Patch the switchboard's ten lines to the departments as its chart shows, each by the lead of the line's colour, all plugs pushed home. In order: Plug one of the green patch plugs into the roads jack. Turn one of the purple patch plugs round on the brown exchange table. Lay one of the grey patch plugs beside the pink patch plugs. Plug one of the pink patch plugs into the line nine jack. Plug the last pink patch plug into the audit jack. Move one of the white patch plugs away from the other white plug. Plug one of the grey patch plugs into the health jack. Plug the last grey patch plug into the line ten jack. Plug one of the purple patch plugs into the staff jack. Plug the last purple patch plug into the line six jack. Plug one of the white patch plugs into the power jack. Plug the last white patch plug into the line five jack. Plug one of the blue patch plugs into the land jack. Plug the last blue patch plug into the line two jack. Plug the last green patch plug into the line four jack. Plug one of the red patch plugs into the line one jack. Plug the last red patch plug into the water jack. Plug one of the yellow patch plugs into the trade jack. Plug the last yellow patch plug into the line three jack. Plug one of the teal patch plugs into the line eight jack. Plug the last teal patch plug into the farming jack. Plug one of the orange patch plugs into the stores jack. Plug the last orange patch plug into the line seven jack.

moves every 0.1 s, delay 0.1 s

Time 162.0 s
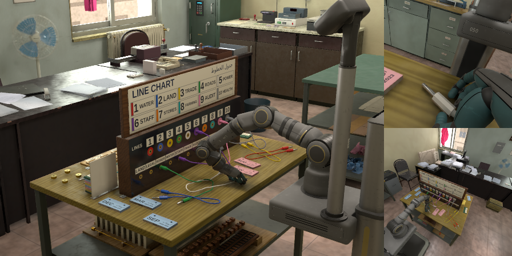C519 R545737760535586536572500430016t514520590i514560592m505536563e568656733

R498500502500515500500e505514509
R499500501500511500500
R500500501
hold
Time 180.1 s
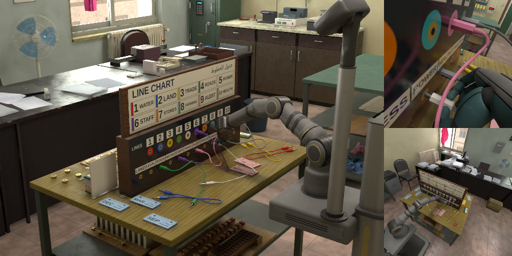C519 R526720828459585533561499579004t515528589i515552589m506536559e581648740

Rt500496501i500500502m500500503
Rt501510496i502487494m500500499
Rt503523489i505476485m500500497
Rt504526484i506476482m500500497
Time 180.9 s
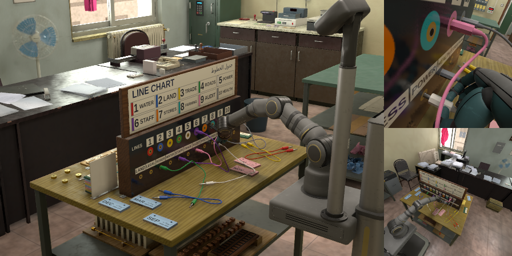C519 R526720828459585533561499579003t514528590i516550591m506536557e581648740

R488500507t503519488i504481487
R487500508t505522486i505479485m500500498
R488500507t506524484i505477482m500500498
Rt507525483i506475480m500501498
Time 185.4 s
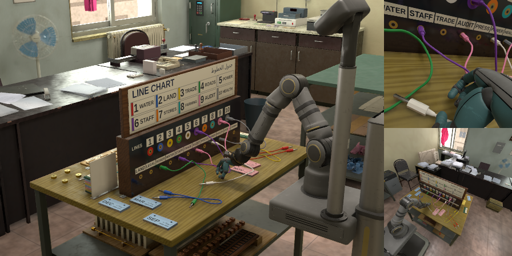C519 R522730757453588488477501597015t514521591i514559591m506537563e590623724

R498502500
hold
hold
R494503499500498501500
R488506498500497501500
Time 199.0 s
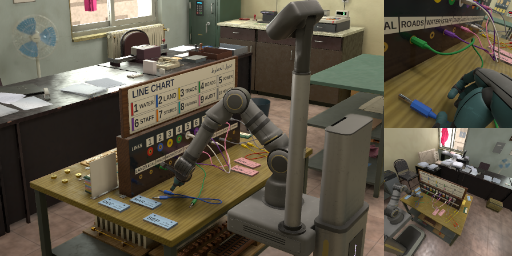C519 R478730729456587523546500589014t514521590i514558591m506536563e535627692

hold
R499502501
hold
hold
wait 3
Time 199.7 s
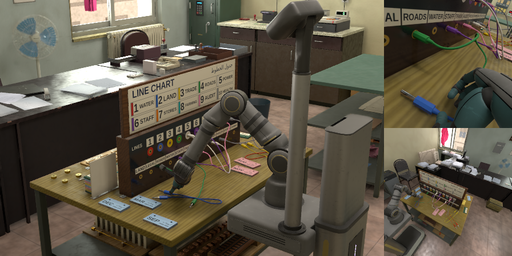C519 R478731729456587523546500589014t514521590i514558591m506536563e534629692

R501499500
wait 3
R496502504
R491505507
R488508510
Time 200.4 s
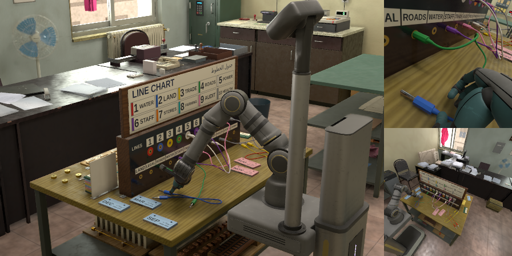C519 R477731730456587523546500589014t514521590i514558591m506536563e533629692

R488510511
R493510510
R497509508500500500500
R501507506
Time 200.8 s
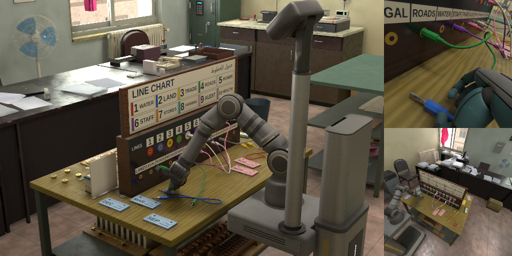C519 R473735733456587523546500589014t514521590i514558591m506536563e530633694

R501505504
R501503502
hold
hold
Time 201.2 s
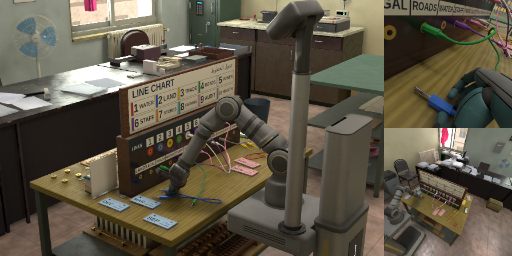C519 R473737734456587523546500589014t514521590i514558591m506536563e530634695

R501500501
hold
Rt500502500i500498500
Rt501504500i501495500
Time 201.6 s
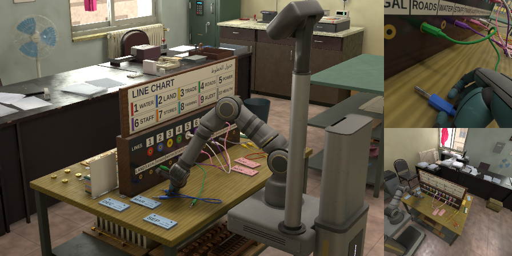C519 R474737734456587523546500589014t514521590i514558591m506536563e530634695

Rt501504500
Rt501504500i501495500
Ri500495500
Rt500502500i500495500
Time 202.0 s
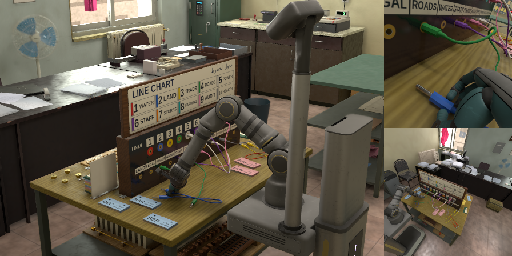C519 R474737734456587523546500589008t515525591i515553591m506536563e530634695

Rt500502500i500495500
Rt500503498i501496498m500500499
Rt501515492i503486491m500500498
Rt503524484i505479483m500500497
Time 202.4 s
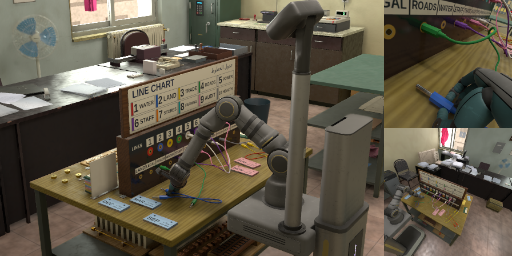C519 R474737734456587523546500589005t515526591i515549592m506536562e530634695

R500499500t504525482i506478481
R501497500t505526483i506477481m500500497
R501493499i506476481
R500487496499501499500m500500497
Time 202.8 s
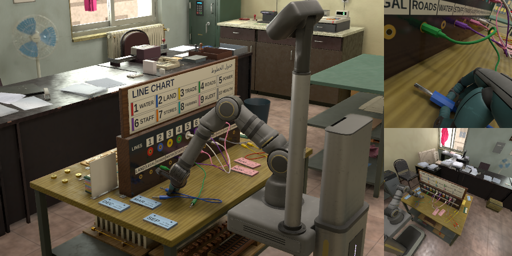C519 R474737734456587523546500589002t515528589i515549591m506536559e530634695

R497481493499503498500i506476480m500500497
R489473487498505497500
R482469483498507496500
R473469481497508495500m500500498
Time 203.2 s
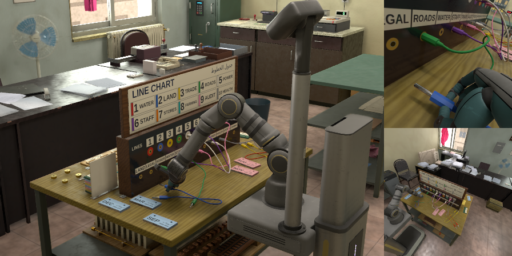C519 R472729731459588524550500587002t515529589i515549591m506536556e532631693

R468474482496509495500
R468482487496508496500
R472489492497506497500m500501498
R480495499499503498500
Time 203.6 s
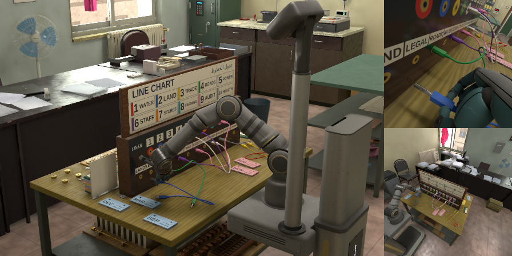C519 R461721725467591524559500581002t515529589i515549591m506537554e527636691

R487499502
R494500503
hold
hold
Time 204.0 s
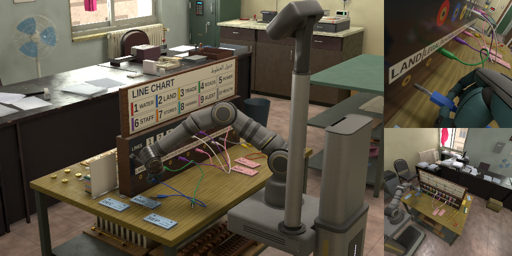C519 R456720725468592524560500580002t515529589i515549591m506538553e525639691

hold
R498501503
R496501504
R494501505
R494500505
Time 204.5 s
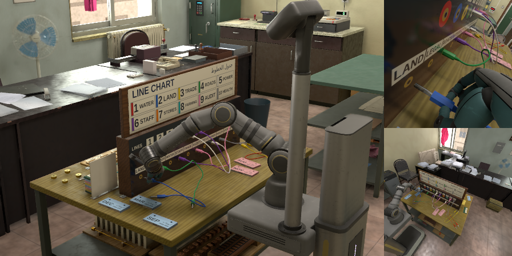C519 R456721726468592524560500580002t515529589i515549591m506538553e524640692

R493500506
R493499508
R492499508
R493499508
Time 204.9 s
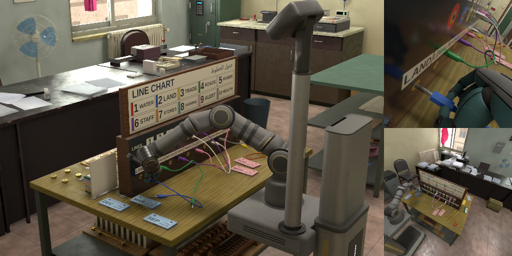C519 R453721728468592524560500580002t515529589i515549591m506538553e523642692

R492500507
R490499509
R489500509
R489499510
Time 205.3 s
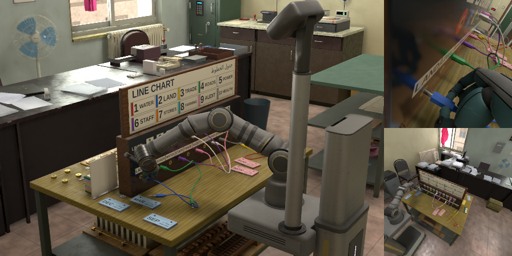C519 R450721730469592524560500580002t513529589i515549591m506538553e522645692

R488500511
R488501511
hold
hold
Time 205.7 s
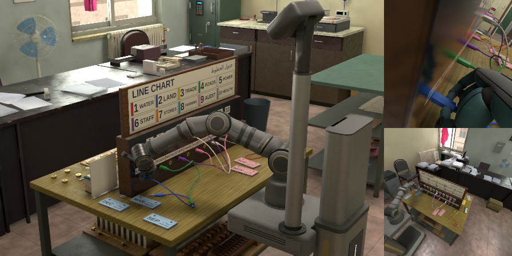C519 R448721732469592524560500580002t513529589i515549591m506538553e520649692

hold
R498500504t505519488i505480486
R501500502t502507497i502492496
R501500501t500499500i500500501
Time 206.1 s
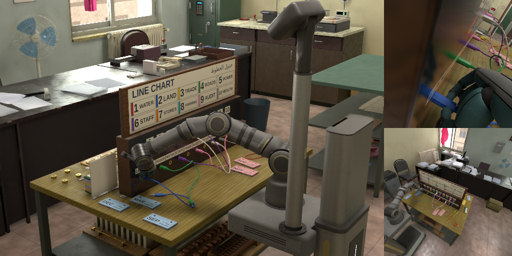C519 R448720732468592524560500580003t513528589i515549591m506538553e521648693

R501499500t500499500i500501500
R503497499t500498500i499501500
R507494497t500498500i500501499
R512491495500498501500t500495500i499506499m500500501
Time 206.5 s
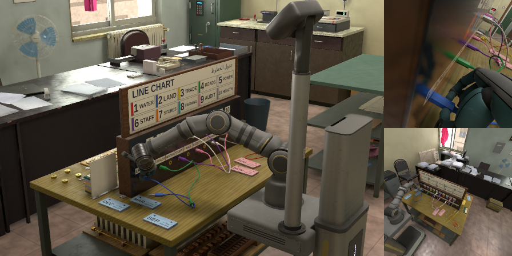C519 R449720731468592524560500580006t513526590i515551592m506538553e521646693

R516488493500496501500t500492500i499509499m500499505
R521487493501492503500t501494501i499507500m500500506
R524487494502488504500t501498501m499500506
R528491497503484505500t501501501m499500505
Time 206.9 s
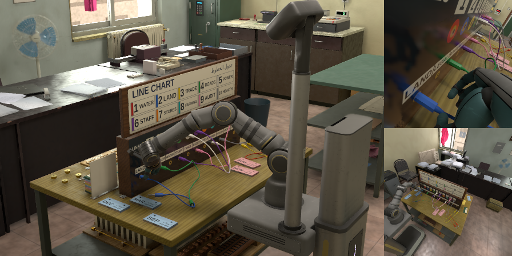C519 R455716729463590522553501585017t513519590i514559591m506537558e528635692

R529495499503481505500
R528502501502479504500m500500503
R526508501501478503500
R524515502501478502500
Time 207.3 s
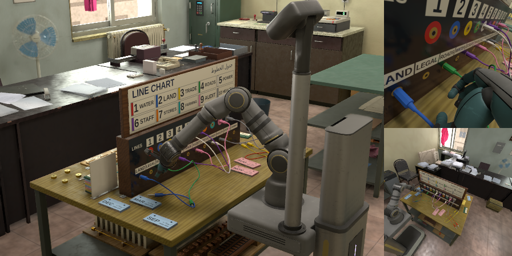C519 R464715728453587515530500595015t514520591i514559591m505537562e539624691

R521521502500479501500
R515525502500480501500
R509528502500482500500
R503527502500485500500
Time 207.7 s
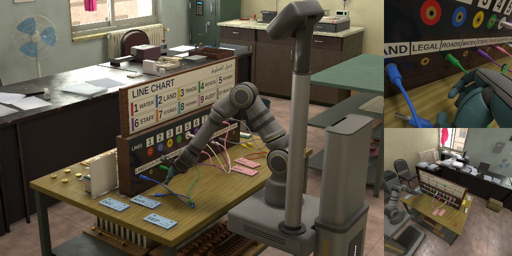C519 R470723729450586503505500600015t514520591i514559591m505537562e542622693

R499523501499488500500
R497518501499492501500
R496512501500495501500
R497507501
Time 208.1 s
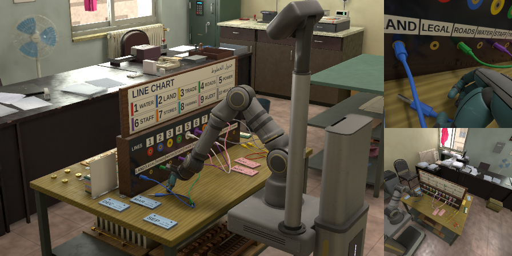C519 R470731728449586497494500600015t514520591i514559591m505537562e539626697

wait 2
R500499501
hold
R499499501
R494501500
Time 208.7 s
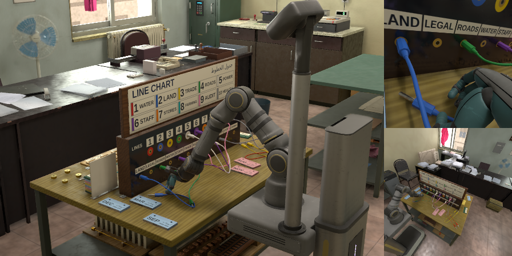C519 R469732729449586497493500600015t514520591i514559591m505537562e539627697

R488504499
R485509499
R486512499
R490512499
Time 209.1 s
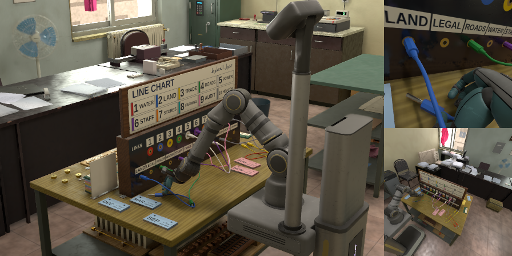C519 R464734728449586496493500600015t514520591i514559591m505537562e536630698

R495510500
hold
hold
hold
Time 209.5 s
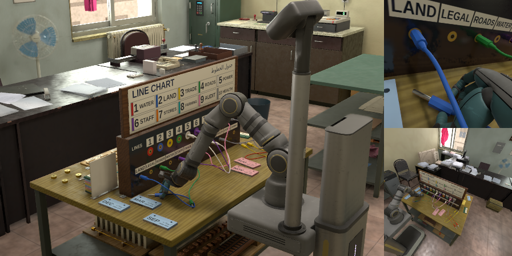C519 R463737728449586497493500600015t514520591i514559591m505537562e534632698

Rt501502500i500497500
R500500500t501505500i501495500
hold
Ri501495500
Ri500495500
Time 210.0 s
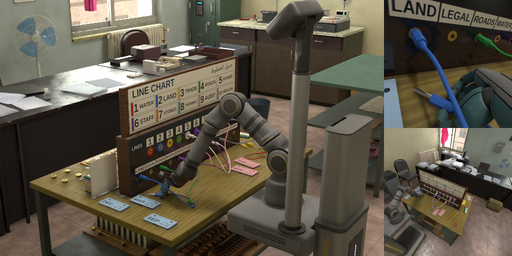C519 R463737728449586497493500600009t515525591i515554591m505537562e534632698

Rt500501500i500495500
Rt500502500i500495500
Rt500498500i500499500
Rt501509495i502491494m500500499
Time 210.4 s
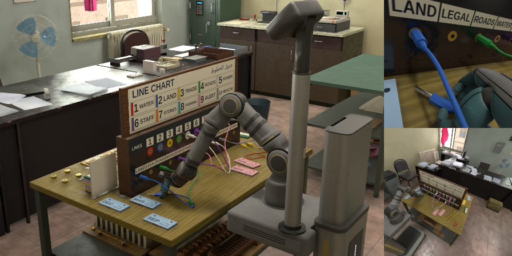C519 R463737728449586497493500600006t515525591i515550592m505537562e534632698

Rt502520488i504482487m500500497
Rt504527482i506477481
R502497501m500500497
R505495500500501500500t505526482i506476481m500500497
